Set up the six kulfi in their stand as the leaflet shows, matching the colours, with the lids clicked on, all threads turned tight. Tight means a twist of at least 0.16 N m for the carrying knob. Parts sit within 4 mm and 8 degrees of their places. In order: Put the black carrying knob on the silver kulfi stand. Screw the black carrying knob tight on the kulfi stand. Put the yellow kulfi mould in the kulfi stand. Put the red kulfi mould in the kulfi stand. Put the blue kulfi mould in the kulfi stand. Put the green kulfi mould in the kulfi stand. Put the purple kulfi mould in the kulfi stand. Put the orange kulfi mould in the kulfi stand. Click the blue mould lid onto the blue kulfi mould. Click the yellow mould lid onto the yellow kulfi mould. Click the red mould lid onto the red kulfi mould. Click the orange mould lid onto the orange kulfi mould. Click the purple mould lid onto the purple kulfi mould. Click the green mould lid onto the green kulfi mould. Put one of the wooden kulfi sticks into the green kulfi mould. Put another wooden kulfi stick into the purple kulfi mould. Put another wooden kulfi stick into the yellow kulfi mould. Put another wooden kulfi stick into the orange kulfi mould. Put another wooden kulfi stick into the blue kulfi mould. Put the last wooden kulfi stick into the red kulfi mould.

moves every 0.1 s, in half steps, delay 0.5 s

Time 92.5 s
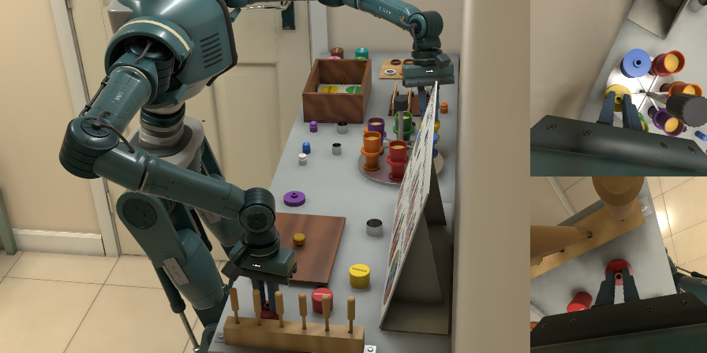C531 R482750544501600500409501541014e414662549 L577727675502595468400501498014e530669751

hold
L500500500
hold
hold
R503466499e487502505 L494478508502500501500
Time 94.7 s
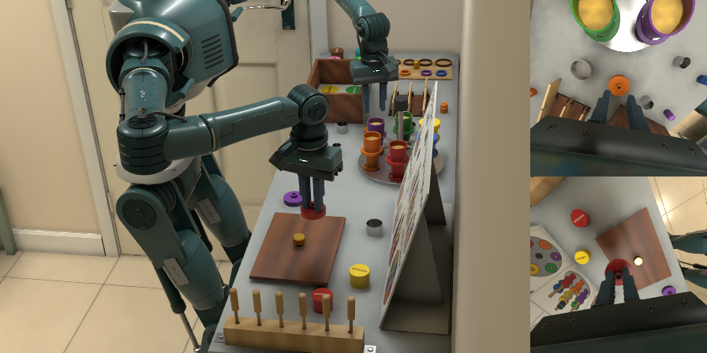C531 R507719582500600500414500551014e437662548 L549738712500600500401500489029e519665779

R567504601501510498500
R568504604500510500500
R568506602500510500500e586498584
R567506601501508498500
R567504599501508498500
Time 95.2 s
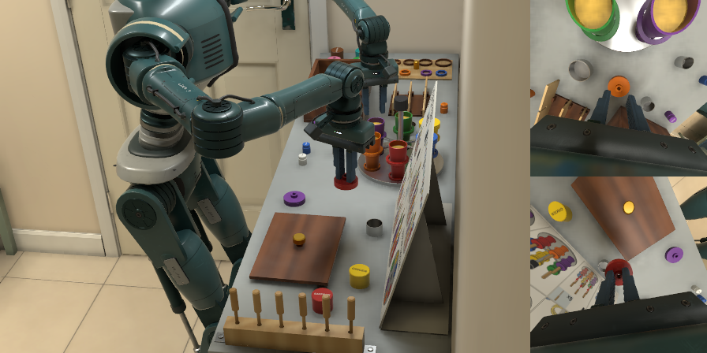C531 R525720609500600500420500560014e467662557 L549739712500600500401500489029e519666779

R565504596501506498500
R553504579501504498500
R539502557
R522502528
hold
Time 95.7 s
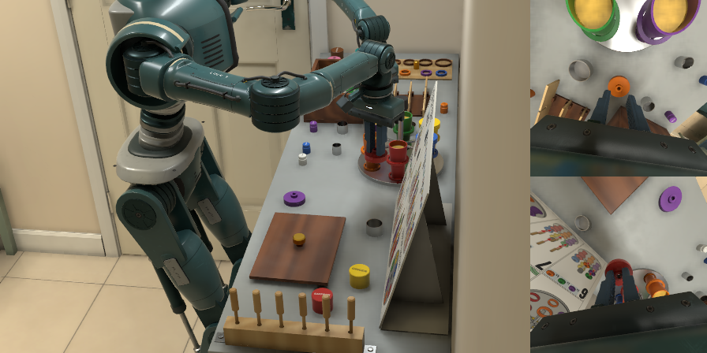C531 R543722636499600500426500567014e491663578 L550739712500600500401500489029e519666779

hold
hold
R505506504 L500514500
R510510507 L499528502
R510514507 L499536502
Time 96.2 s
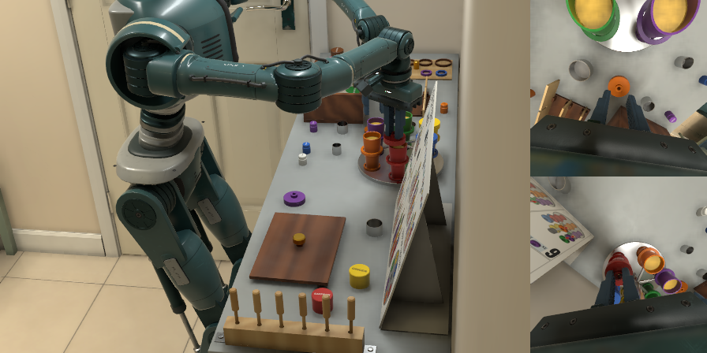C531 R554722652500600500427500569014e502664597 L550739712500600500401500489029e519666779

R507514503 L499538502
R502518501 L498534499
R500520500 L498528499
R498528499 L500520500
R498534499 L502512501
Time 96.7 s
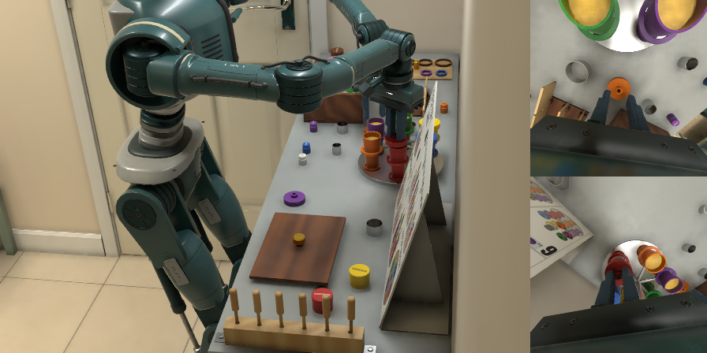C531 R555724652500600500427499569014e502665598 L549742713500600500401500489029e519667779

R500528500
hold
L503502499500500500471
hold
hold
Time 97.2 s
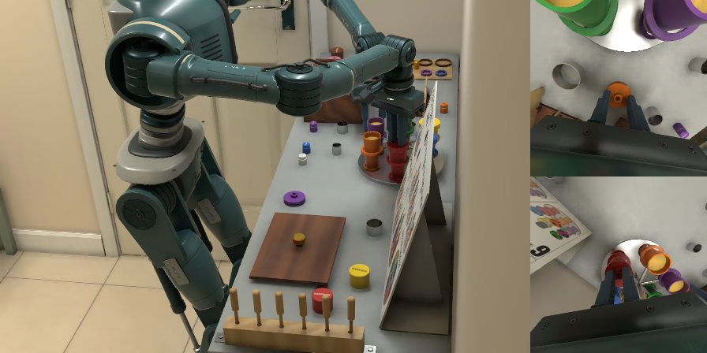C531 R556728653501600501427500569015e502667599 L549750712501600500401501489029e519671777

hold
L503502499
hold
hold
hold
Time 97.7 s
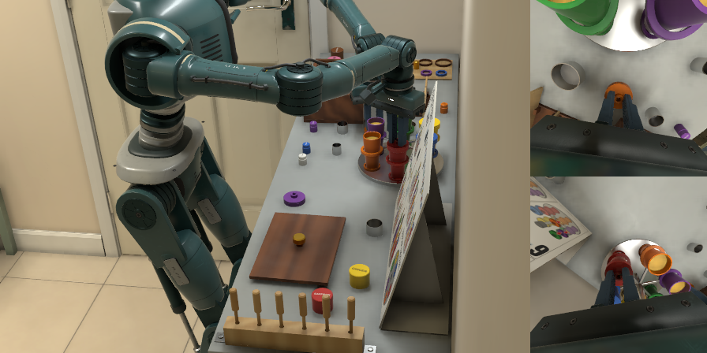C531 R556728653500600500427500569014e503667600 L549750713501600500401501489016e519671777

hold
L504504500
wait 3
R498512499
R498502499499502502515
hold
R500500500500500500500
hold
R501500498
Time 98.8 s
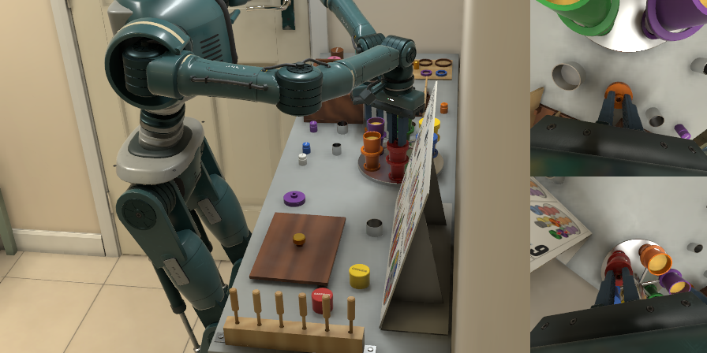C531 R556728653500600500427500569014e503667600 L549750712501600500401501489015e519671777

hold
hold
hold
R487476496500502500500 L502470501
R468454489500506500500 L502434501
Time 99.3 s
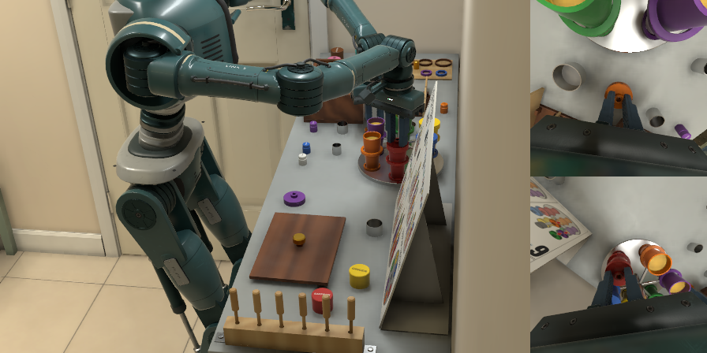C531 R556728653500600500428501569026e503667600 L550750712501600500401501489015e519671777

R434452477502510501500 L501402498
R399468465501516503500 L497392496501498503500
R383480457499520502500 L497396483501486503500e506454496
R379486457499522502500e471492450 L494410466502470501500e514456480
R378490459501524503500e443494421 L488440432500452500500e529468450
R377492456502524501500e435494424 L484472404500438500500e539488428
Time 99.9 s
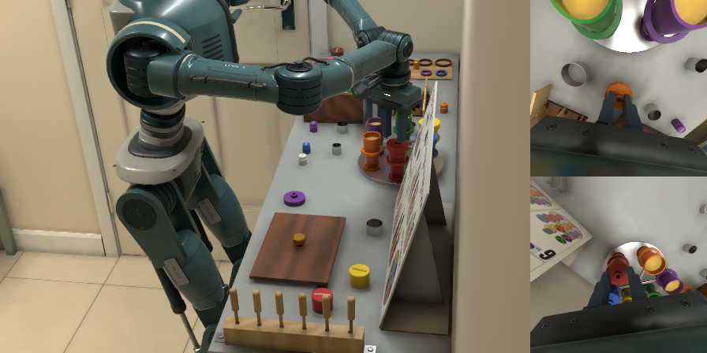C531 R553723652500600500429501571029e501664596 L550743713501600500401501489015e519669778

R378490454501522503500 L481498388502428501500e543498407
R382490459501520503500 L478516385500424500500
R403492466501514503500 L479526388499428497500
R428494474499508502500 L481528393499438497500
R460498487 L485526413500458500500
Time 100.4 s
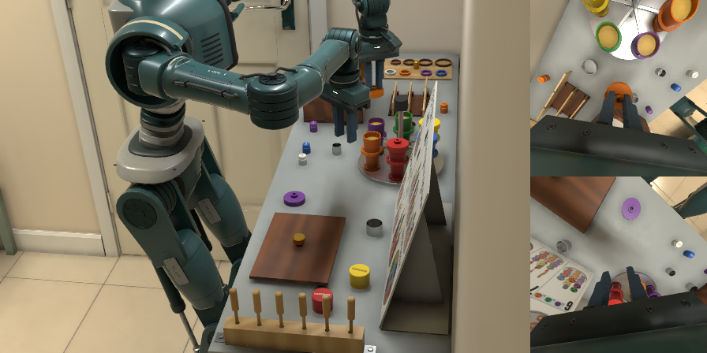C531 R524717642501600500443501582029e489661575 L548719705500600500405500469015e521658775

L490520438500476500500
L495510469498488499500
L498504490
hold
hold
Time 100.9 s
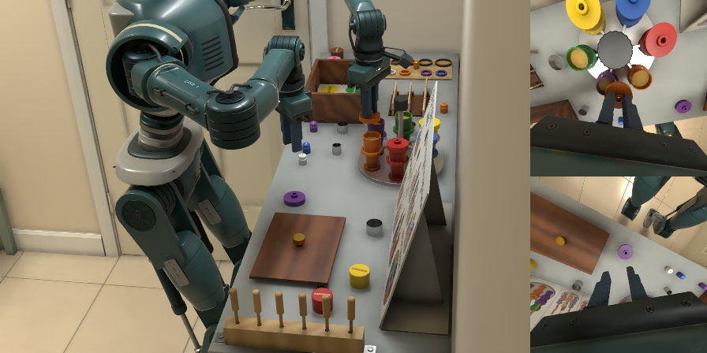C531 R497715632501600500456500590029e472660560 L542723675500600501442501418015e530660749

hold
hold
L499498502
hold
hold
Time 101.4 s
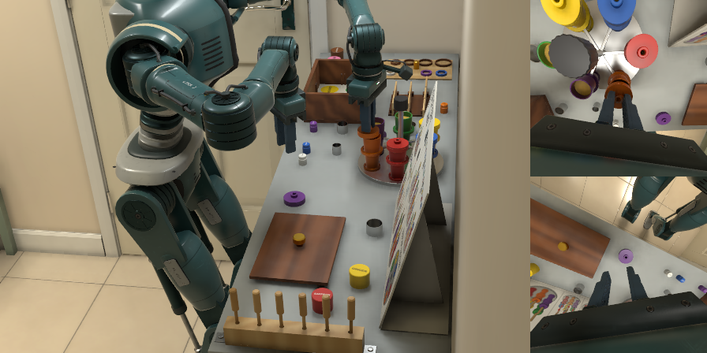C531 R495715632500600500456500590029e472660560 L541725667500600500452500412015e531661741

hold
L505500498
L510502494
L510504494
L504508495
L503514499
L500520500
L500526500
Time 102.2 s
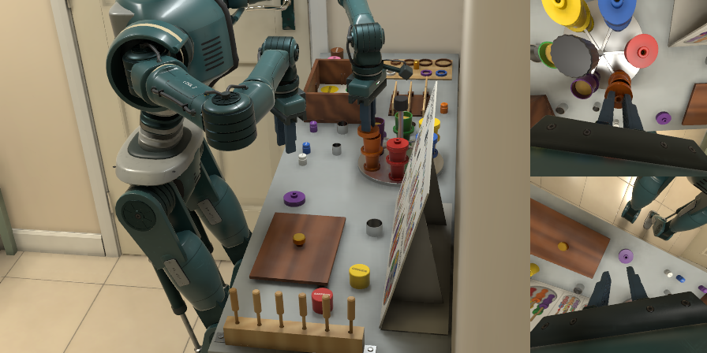C531 R495715632500600500456500590029e472660560 L541725667500600500452500412015e531661741

L500534500
L500536500
L500528500
hold
hold
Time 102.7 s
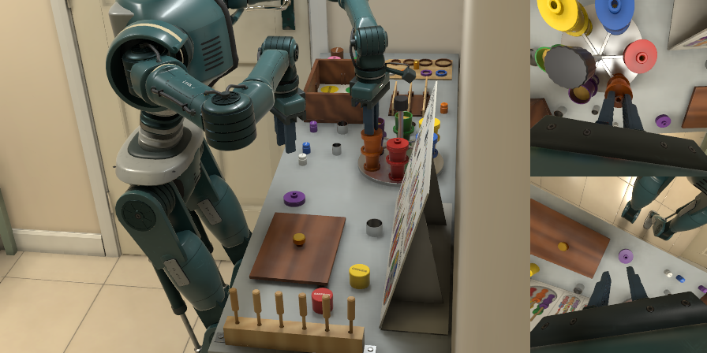C531 R495715632501600500456500590029e472660560 L543726666501600500452500412015e531662740

L499512502
L499504502501500503514
L497502501
L497502501
hold
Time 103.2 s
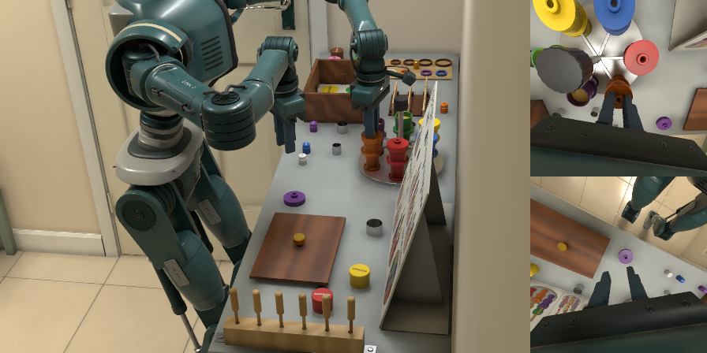C531 R495715632501600500456500590029e472660560 L543728666501600500452500412015e531663739

hold
hold
R504526520 L499478511500502500500
R509554537 L499456529500504500500
R509580537 L504458566500508500500
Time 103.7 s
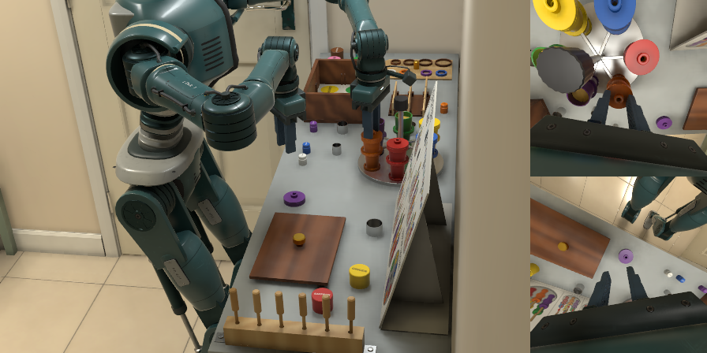C531 R495715632500600500456500590029e472660560 L543728666500600500452500412029e531663739

R503594526 L502476601500512500500
R500586513502500501500 L502490621499514502500
R500564504 L501496627499518502500
R500534500 L501500627502520501500
L501502627502520501500
L503502628500522500500e435500602
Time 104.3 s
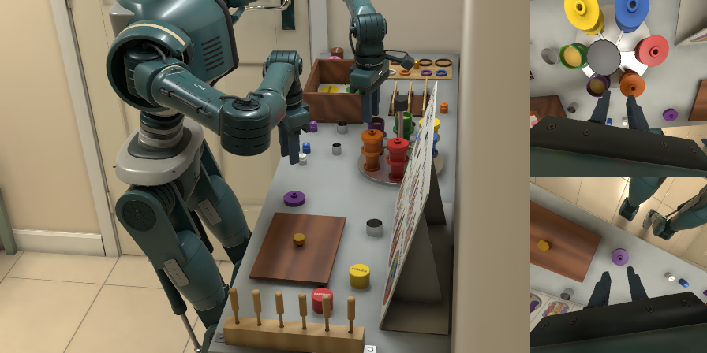C531 R496727638500600500456500590029e478666564 L543721676501600500448500414029e531660747

L503502628500522500500e428500594
L501502627502522501500e424502583
L499504626502524501500e419506576
L502500625500524500500
R500500500 L502500625500524500500
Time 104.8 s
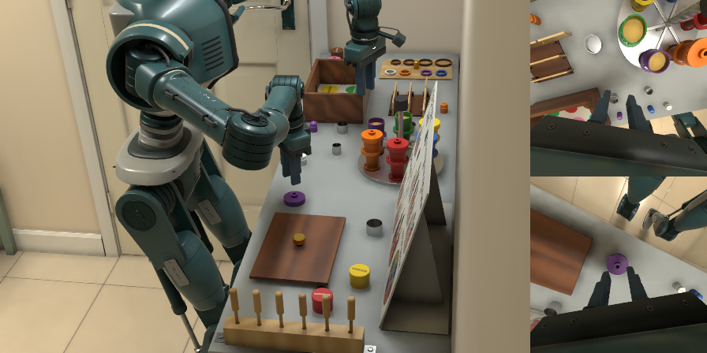C531 R497739639500600500456500590029e479674566 L544721709500600500434500424029e520660777

L501502627502522501500
L503502628502522501500
L503502626502522501500
L502504625500520500500
L500512624500518500500
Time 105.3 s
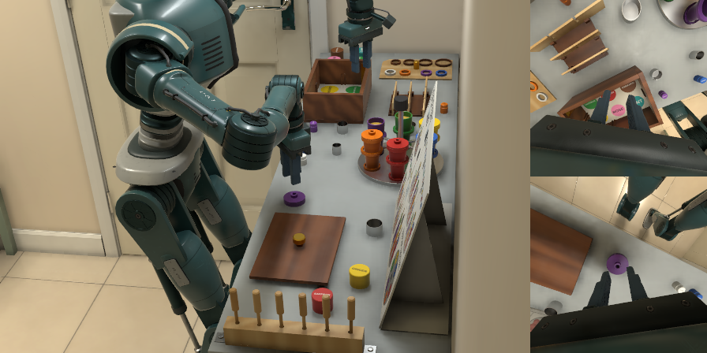C531 R497739639500600500456500590029e479674566 L544721743500600499420500440029e499661800

L502522621500516500500
L500544596502512501500
L502564565503508499500
L500570533
L499562511
